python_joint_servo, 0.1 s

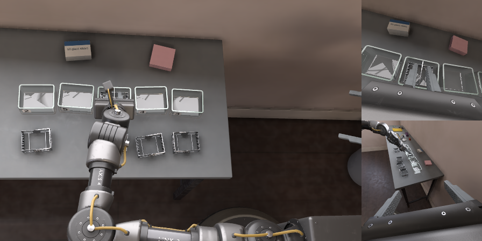R joints 134 38 -113 144 -22 -17 -66, 407 -29 1117, 37 77 -51, 92 -26 28, 110. L joints 63 88 -74 103 -36 -13 -82, 536 591 882, 70 0 -72, 0 -100 0, 22. Torso joints 656. Camera 50 610 2091, 32 -17 -93, -4 -99 17
right.servo_j([2.332, 0.657, -1.972, 2.510, -0.385, -0.302, -1.150])
right.gripper.move(0.110)
left.servo_j([1.101, 1.540, -1.287, 1.803, -0.629, -0.221, -1.428])
left.gripper.move(0.022)
torso.move(0.656)

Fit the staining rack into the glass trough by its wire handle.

right.servo_j([2.332, 0.657, -1.972, 2.511, -0.385, -0.302, -1.150])
left.servo_j([1.137, 1.560, -1.245, 1.832, -0.709, -0.212, -1.401])
